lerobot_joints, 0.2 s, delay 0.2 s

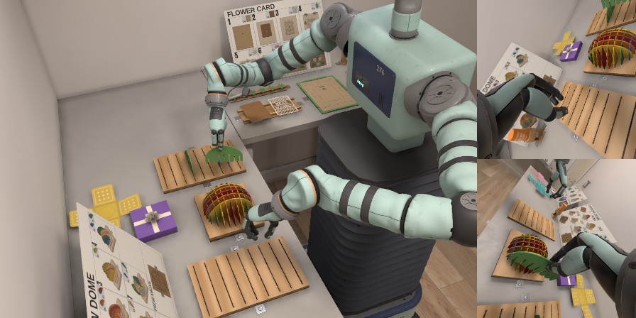R joints 40 34 -21 107 92 -94 13, 482 -101 175, 4 10 -99, 46 88 11, 0, tips 13 32 104, 15 42 105, 5 37 55. L joints 63 77 -66 117 79 -56 50, 486 226 170, 0 0 -100, -88 47 1, 13, tips 13 -26 104, 18 -52 105, 3 -52 105. Torso joints 282. Base. Camera 721 828 972, -22 -72 -66, -94 33 -4
{"right_j1.pos": 40.1, "right_j2.pos": 34.4, "right_j3.pos": -21.4, "right_j4.pos": 107.0, "right_j5.pos": 92.2, "right_j6.pos": -94.2, "right_j7.pos": 13.1, "right_grip.pos": 0, "right_thumb_x.pos": 12.7, "right_thumb_y.pos": 32.1, "right_thumb_z.pos": 104.5, "right_index_x.pos": 14.6, "right_index_y.pos": 42.4, "right_index_z.pos": 105.3, "right_middle_x.pos": 5.2, "right_middle_y.pos": 36.6, "right_middle_z.pos": 55.2, "left_j1.pos": 63.1, "left_j2.pos": 76.8, "left_j3.pos": -65.6, "left_j4.pos": 116.5, "left_j5.pos": 78.9, "left_j6.pos": -55.8, "left_j7.pos": 49.9, "left_grip.pos": 17, "left_thumb_x.pos": 12.7, "left_thumb_y.pos": -26.1, "left_thumb_z.pos": 104.2, "left_index_x.pos": 18.3, "left_index_y.pos": -51.9, "left_index_z.pos": 105.2, "left_middle_x.pos": 3.3, "left_middle_y.pos": -52.4, "left_middle_z.pos": 104.8, "t1.pos": 282.1, "forward.pos": 0.0, "left.pos": 0.0, "turn_left.pos": 0.0}

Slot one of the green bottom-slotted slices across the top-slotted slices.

{"right_j1.pos": 48.1, "right_j2.pos": 28.6, "right_j3.pos": -24.6, "right_j4.pos": 91.2, "right_j5.pos": 103.0, "right_j6.pos": -96.4, "right_j7.pos": -7.2, "right_grip.pos": 0, "right_thumb_x.pos": 13.6, "right_thumb_y.pos": 39.1, "right_thumb_z.pos": 102.3, "right_index_x.pos": 15.2, "right_index_y.pos": 37.6, "right_index_z.pos": 104.0, "right_middle_x.pos": 5.2, "right_middle_y.pos": 36.6, "right_middle_z.pos": 56.0, "left_j1.pos": 63.1, "left_j2.pos": 76.8, "left_j3.pos": -65.5, "left_j4.pos": 116.6, "left_j5.pos": 78.8, "left_j6.pos": -55.7, "left_j7.pos": 50.0, "left_grip.pos": 17, "left_thumb_x.pos": 12.7, "left_thumb_y.pos": -26.1, "left_thumb_z.pos": 104.7, "left_index_x.pos": 18.3, "left_index_y.pos": -51.6, "left_index_z.pos": 104.6, "left_middle_x.pos": 3.3, "left_middle_y.pos": -51.6, "left_middle_z.pos": 104.8, "t1.pos": 282.2, "forward.pos": 0.2, "left.pos": -0.1, "turn_left.pos": 0.0}
